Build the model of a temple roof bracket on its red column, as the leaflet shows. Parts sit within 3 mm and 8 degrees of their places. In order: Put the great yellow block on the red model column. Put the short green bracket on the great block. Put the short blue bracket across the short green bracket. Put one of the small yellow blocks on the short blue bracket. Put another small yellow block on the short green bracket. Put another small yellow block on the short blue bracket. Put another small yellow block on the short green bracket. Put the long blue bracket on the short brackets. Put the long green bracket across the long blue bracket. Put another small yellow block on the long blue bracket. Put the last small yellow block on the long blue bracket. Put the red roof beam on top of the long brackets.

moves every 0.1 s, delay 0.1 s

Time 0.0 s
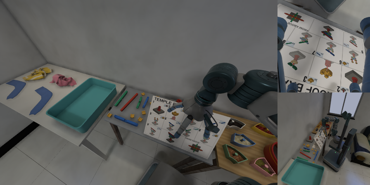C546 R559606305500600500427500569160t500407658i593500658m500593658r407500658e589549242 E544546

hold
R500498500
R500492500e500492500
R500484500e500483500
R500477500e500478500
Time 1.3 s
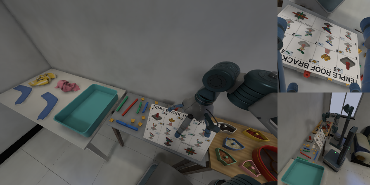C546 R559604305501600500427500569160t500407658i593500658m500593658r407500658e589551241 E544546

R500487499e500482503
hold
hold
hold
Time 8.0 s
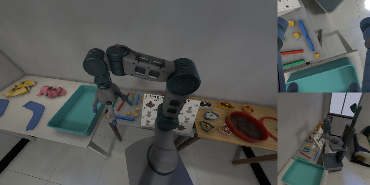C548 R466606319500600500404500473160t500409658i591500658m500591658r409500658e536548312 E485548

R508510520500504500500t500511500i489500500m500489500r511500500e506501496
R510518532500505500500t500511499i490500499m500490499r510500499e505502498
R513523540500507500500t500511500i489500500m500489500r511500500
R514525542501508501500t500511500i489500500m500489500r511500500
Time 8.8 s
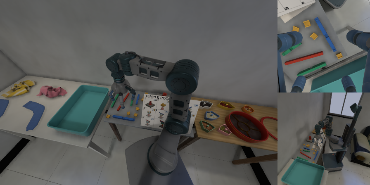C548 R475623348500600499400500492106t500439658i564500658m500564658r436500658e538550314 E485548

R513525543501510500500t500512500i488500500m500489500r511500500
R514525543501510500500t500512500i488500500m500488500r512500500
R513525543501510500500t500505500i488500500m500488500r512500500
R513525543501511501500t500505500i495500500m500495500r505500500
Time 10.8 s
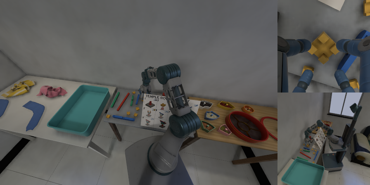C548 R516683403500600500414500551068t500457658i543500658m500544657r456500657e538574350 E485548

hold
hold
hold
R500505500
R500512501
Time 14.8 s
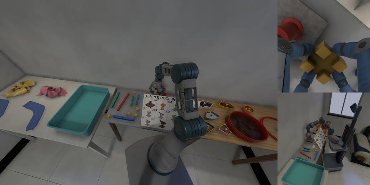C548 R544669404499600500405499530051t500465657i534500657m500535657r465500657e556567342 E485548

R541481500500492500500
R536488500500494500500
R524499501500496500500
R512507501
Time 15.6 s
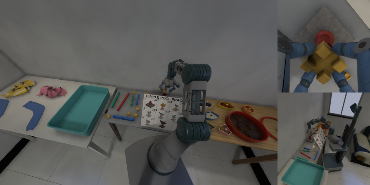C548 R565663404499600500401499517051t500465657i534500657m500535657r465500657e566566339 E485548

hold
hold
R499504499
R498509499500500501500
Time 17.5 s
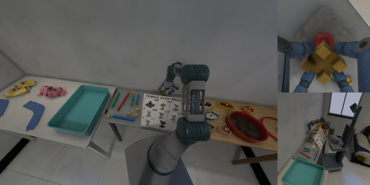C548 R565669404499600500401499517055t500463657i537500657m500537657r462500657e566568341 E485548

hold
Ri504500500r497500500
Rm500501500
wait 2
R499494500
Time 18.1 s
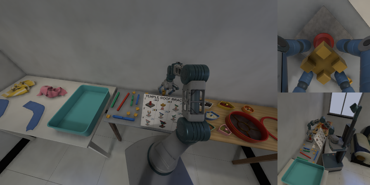C548 R565669404499600500401499517068t500457657i544500657m500544657r457500657e566568341 E485548

R499486500
R499475500
R496468500
R482471499500505500500
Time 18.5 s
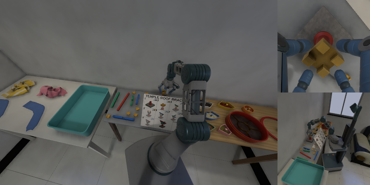C548 R564664404499600500401499517068t500457657i544500657m500544657r457500657e566566339 E485548

R467479498499510500500
R456490498499514500500
R452498499500518500500e480499501
R453503498500519500500
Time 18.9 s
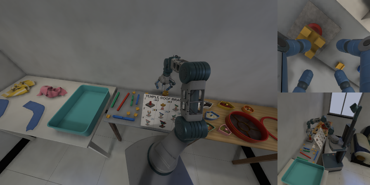C548 R553654403499600500404499529068t500457657i544500657m500544657r457500657e560562336 E485548

R455505498499519500500
R455506498499518500500
R454507498500518500500
R452506497500519500500
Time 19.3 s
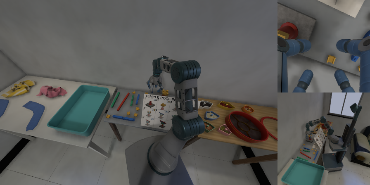C548 R533656402500600500416500555068t500457657i544500657m500544657r457500657e551562338 E485548

R450506498500518501500
R448506498500514501500
R447507498500510500500
R446510498500505500500e470511509
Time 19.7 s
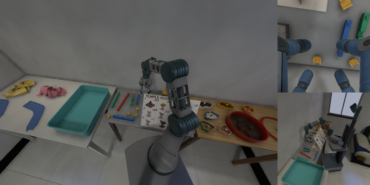C548 R512659401500600500433500574068t500457657i544500657m500544657r457500657e539563341 E485548

R448515498
R455525497
R462535498
R473543499
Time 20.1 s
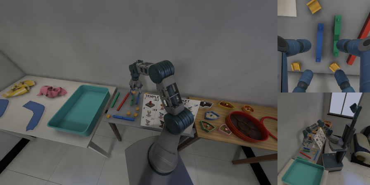C548 R490665399500600500436501577068t500457657i544500657m500544657r457500657e526568346 E485548

R484545499
R493539500
R498529500
R500515500
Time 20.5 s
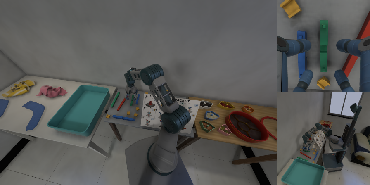C548 R482683399501600499436501577068t500457657i544500657m500544657r457500657e517577352 E485548

R501505500
R501501500
hold
hold
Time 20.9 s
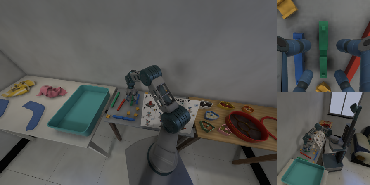C548 R482687399500600500436500577068t500457657i544500657m500544657r457500657e516579353 E485548

hold
R500506500t500504500i495500500m500495500r505500500
R500513500500501500500
R500517500t500504500i495500500
R500516500t500504500i496500500m500496500r504500500
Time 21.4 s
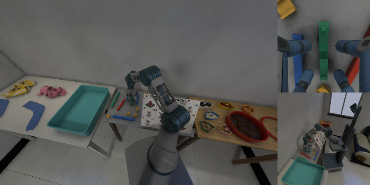C548 R482690399500600500436500577062t500459657i541500657m500540657r460500657e515580353 E485548

R500510500i495500499m500495499r505500499e501509501
R500504500i498500500m500498500r502500500e502504499
R501501500t500504499i493500498m500494498r507500498
Rt500499500i501500500m500501500r499500500
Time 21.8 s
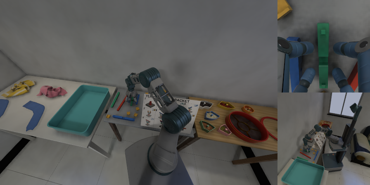C548 R482695399500600500437500577054t500463657i536500657m500536657r464500657e515584354 E485548

Rt500504499i494500499m500494499r506500499
Rt500499501i503500501m500502501r497500501
Rm500502501
Rt500509501i492500501m500492501r508500501
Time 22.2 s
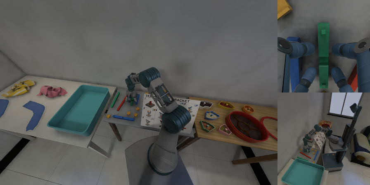C548 R482695399500600500437500577049t500465657i533500657m500533656r467500657e515584355 E485548

Rt500511501i489500501m500490501r510500501
Rt500512500i489500500m500489500r511500500
Rt500503500i495500500m500495500r505500500
Rt500505498i494500498m500494498r506500498
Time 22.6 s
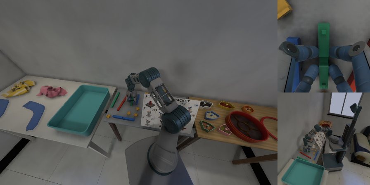C548 R482695399500600500437500577031t500475658i525500658m500525658r475500658e515584355 E485548

Rt500509496i487500495m500488495r512500495
Rt500513494i481500491m500482491r518500491
hold
hold
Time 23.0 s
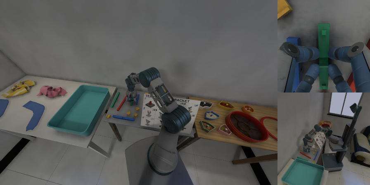C548 R482695399500600500437500577026t500478657i523500657m500523657r478500656e515584355 E485548

Ri484500492r515500493
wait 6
R500496500
R500490500
R502482500500498500500
R504474502500495500500
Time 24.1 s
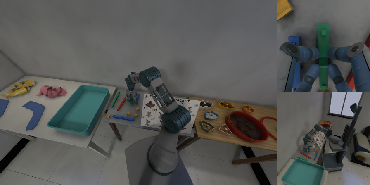C548 R482692399500600500436500577026t500478657i522500657m500522656r478500656e515583354 E485548

R508471504500491500500
R512473506500486500500
R516478507500482500500
R517482508500481500500
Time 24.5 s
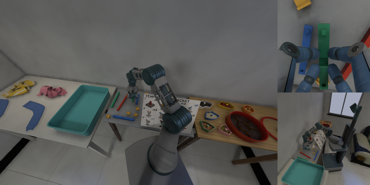C548 R486681401500600500425500566026t500478657i522500657m500522656r478500656e520577351 E485548

R518485509500482499500
R519487509500482499500
R519489509500481500500
R519491509500481500500
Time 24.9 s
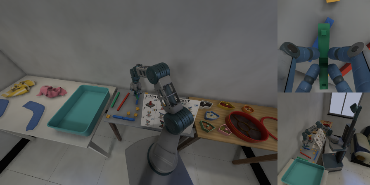C548 R493675405500600500409500542026t500478657i522500657m500522656r478500656e525574351 E485548

R519492509500482500500
R518493509500482500500
R519493509500482499500
R519493508500482499500
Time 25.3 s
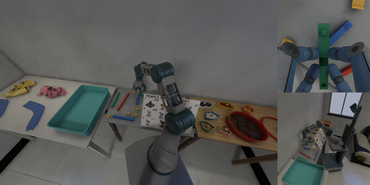C548 R501671409500600500401500516026t500478657i522500657m500522656r478500656e530573351 E485548

R519492508500482500500
R520492508500481500500
R521492507500481500500e514502499
R521492505500482500500
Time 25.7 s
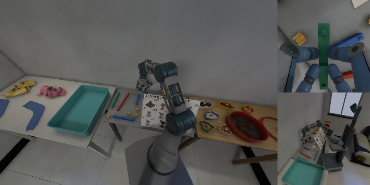C548 R510668412500600500401500488026t500478657i522500657m500522656r478500656e535573352 E485548

R522492504500482500500
R522492504500482500500
R523491504500482500500
R526489502500481500500t500509496i483500491m501485493
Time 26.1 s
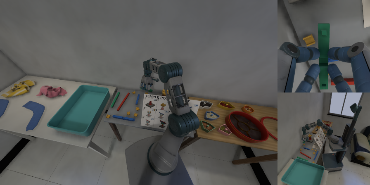C548 R519665414500600500408500462026t500478657i522500657m500522656r478500656e541573351 E485548

R530489500500484499500
R534488497500489499500
R540485494500494500500
R545483490
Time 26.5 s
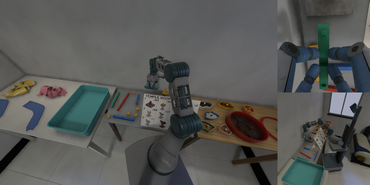C548 R533660414500600500417500444026t500478657i522500657m500522656r478500656e548570349 E485548

R548483486
R549483483
R547488483
R543496484
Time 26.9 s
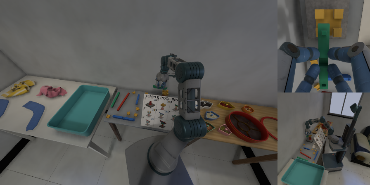C548 R553653408500600500418500443026t500478657i522500657m500522656r478500656e559565341 E485548

R532506488
R518514493e511505497
R507515497
R502509500
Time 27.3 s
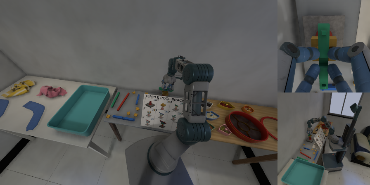C548 R565656404500600500418500443026t500478657i522500657m500522656r478500656e566564337 E485548

hold
hold
R500499499500499500500
hold
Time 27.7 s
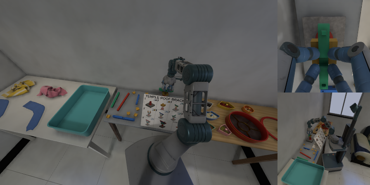C548 R565658404500600500418500443026t500478657i522500657m500522656r478500656e566565337 E485548

R499500500
hold
hold
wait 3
R500502500
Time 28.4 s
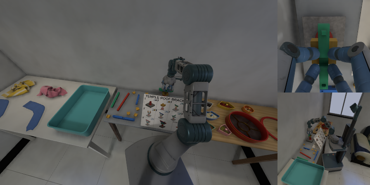C548 R565658404500600500418500442026t500478657i522500657m500522656r478500656e566565337 E485548

R500504500499500500500
R500506500
R500507500i483499491m501484492r515499493
R500506500
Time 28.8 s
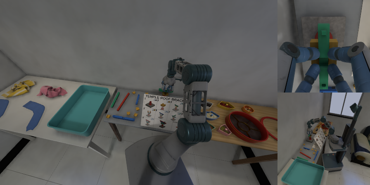C548 R565660404500600499418499442026t500478657i522500657m500522656r478500656e566566338 E485548

R500505500
R500505500
R500505500
R500503500i483499492m501485493r515499493
